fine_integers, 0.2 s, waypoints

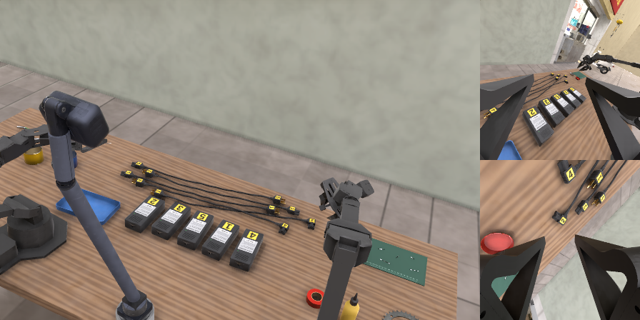R 583 -303 146, 42 33 -84, 39 77 50, 38. L 252 334 326, 74 -67 -10, -62 -72 31, 66. Camera -580 -531 1072, 75 36 -56, 50 -86 10
58297,-30311,14637,7155,26375,6401,3768,25185,33397,32560,18872,-4011,15121,6600

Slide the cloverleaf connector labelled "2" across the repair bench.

59603,-29654,11107,3103,26786,4412,3768,25173,33383,32562,18871,-4023,15117,6600
